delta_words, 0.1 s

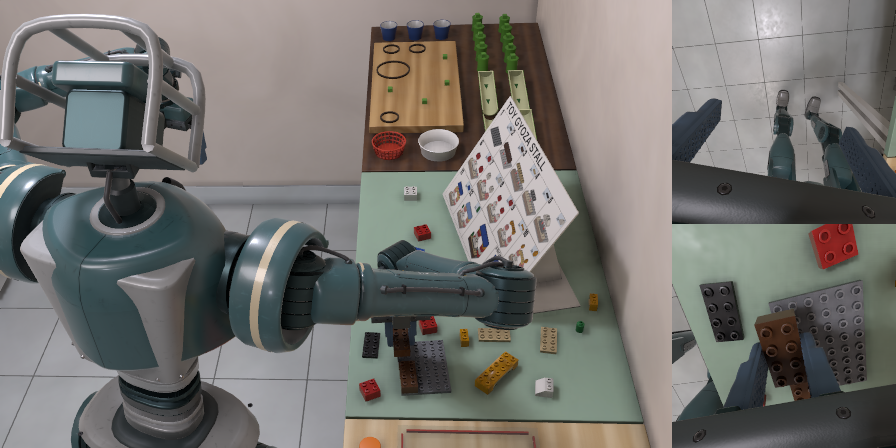R 54 1201 1039, 1 100 0, 100 -1 2, 31. L -373 904 1286, 0 100 0, 93 0 -38, 110. Base. Camera 1257, -4 65 76, 100 6 0

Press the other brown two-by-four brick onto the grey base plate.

R right 1 up 1 close 31 L right 0
